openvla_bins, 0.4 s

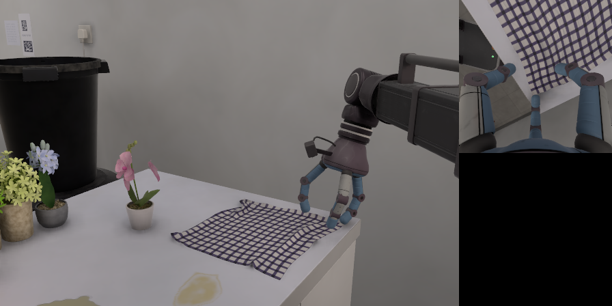R 189 118 870, -28 95 13, 4 -13 99, 73, tips 0 -45 147, 39 22 147, -38 23 146. Camera 1367, 0 -96 -28

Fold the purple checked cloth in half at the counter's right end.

128 116 125 128 128 128 132 128 128 128 128 128 128 128 128 128
